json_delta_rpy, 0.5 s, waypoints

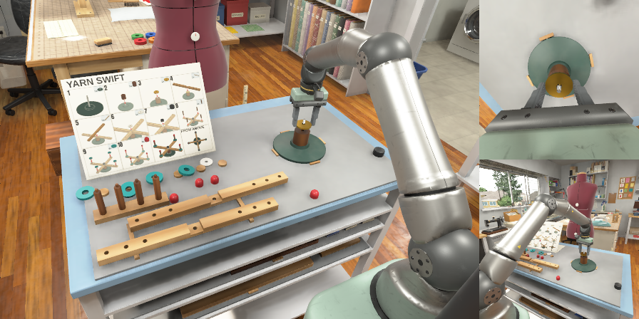R 659 -139 115, 0 0 -100, 25 97 0, 55. Base. Camera -119 496 714, 70 -36 -62, -42 -91 5

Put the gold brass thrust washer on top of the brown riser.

{"arm": {"position": {"x": -0.1, "y": 0.2, "z": -20.4}, "rotation": {"roll": -0.1, "pitch": 0.1, "yaw": 0.0}, "grip": 0.41}}
